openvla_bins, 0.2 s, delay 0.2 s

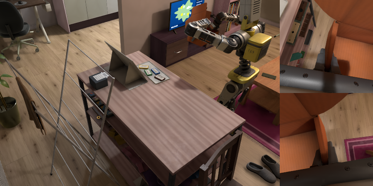R 644 -565 2229, -30 47 83, 75 -42 51, 9. L 471 -470 2100, -31 47 83, 75 -42 52, 9. Base. Camera 2058, -1 -78 -63

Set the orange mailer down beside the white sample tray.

128 128 128 128 128 128 15 128 128 128 128 128 128 15 141 128 128
